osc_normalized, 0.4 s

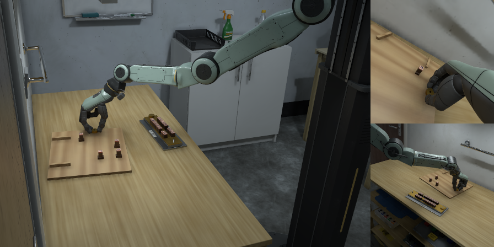R 732 -393 31, 2 0 -100, 98 -17 2, 17, tips 20 37 148, 31 74 150, 8 72 149, -13 49 75. Base. Camera 795 1110 774, -26 -86 -43, -96 26 4

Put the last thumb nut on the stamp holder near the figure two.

[-0.126, 0.069, 0.221, -0.003, -0.002, 0.046, 0.97, 0.000, 0.014, 0.000, -0.003, -0.008, -0.005, 0.000, 0.000, 0.000, 0.000, 0.007, -0.017, 0.000, 0.000, 0.000]
